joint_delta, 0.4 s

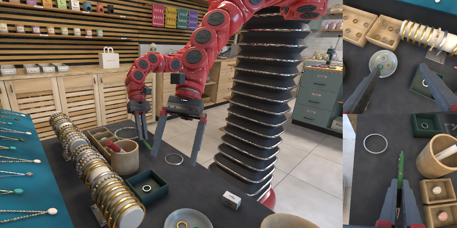R joints 7 14 -1 13 33 -28 92, 677 -36 49, 20 56 -80, 98 -17 13, 9. L joints 38 34 -31 -12 -40 -10 -92, 767 237 145, 54 30 -79, 48 -88 -1, 80. Torso joints 749. Camera 1012 511 385, -61 -71 -36, -77 64 4

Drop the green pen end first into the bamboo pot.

R426511512519428487403491
